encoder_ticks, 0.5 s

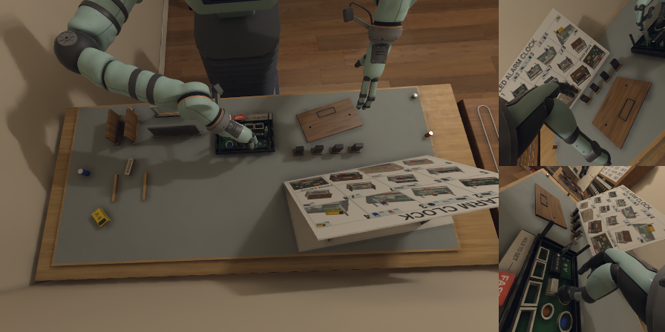R joints 101 49 -80 98 93 -46 29, 572 18 47, 5 9 -99, 50 86 11, 16, tips 13 20 104, 13 61 105, 5 36 62. L joints 81 113 -55 134 102 -67 67, 466 319 138, 0 0 -100, -100 9 0, 81, tips 13 22 97, 18 -100 98, 4 -101 99. Torso joints 125. Base. Camera 813 46 682, -27 -3 -96, 5 100 -5
3196,2606,1137,3164,3104,1519,2374,16,13,20,104,13,61,105,5,36,62,2968,3334,1426,3573,3204,1289,2809,81,13,22,97,18,-100,98,4,-101,99,125,0,0,2048

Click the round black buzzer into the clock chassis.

3198,2608,1139,3166,3106,1517,2376,20,13,16,105,13,62,105,5,37,61,2970,3334,1428,3572,3208,1286,2809,80,13,22,97,18,-101,97,4,-101,99,124,0,0,2048
